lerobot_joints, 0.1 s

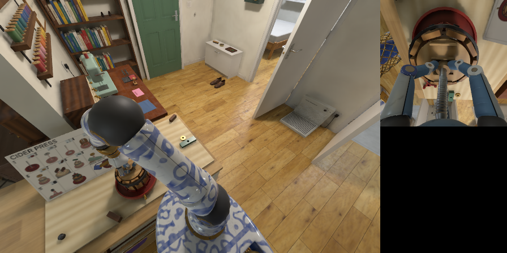R joints -36 33 -9 109 2 41 56, 441 193 177, -2 -8 -100, 87 -49 2, 25, tips 0 -20 146, 16 8 146, -21 12 146. Torso joints 595. Base. Camera 5 108 856, 55 -36 -75, -55 -83 0
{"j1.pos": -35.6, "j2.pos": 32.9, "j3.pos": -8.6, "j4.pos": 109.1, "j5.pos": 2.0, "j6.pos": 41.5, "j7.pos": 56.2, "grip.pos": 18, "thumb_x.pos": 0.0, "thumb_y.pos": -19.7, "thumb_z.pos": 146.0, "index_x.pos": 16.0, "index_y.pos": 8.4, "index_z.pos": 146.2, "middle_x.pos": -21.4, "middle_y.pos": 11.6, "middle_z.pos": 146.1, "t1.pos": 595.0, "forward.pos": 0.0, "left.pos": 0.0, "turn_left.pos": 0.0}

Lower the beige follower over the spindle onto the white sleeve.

{"j1.pos": -35.6, "j2.pos": 32.9, "j3.pos": -8.5, "j4.pos": 109.1, "j5.pos": 2.0, "j6.pos": 41.5, "j7.pos": 56.2, "grip.pos": 21, "thumb_x.pos": 0.0, "thumb_y.pos": -22.3, "thumb_z.pos": 146.2, "index_x.pos": 18.1, "index_y.pos": 10.1, "index_z.pos": 146.2, "middle_x.pos": -23.6, "middle_y.pos": 12.6, "middle_z.pos": 146.4, "t1.pos": 595.0, "forward.pos": 0.1, "left.pos": -0.2, "turn_left.pos": 0.0}
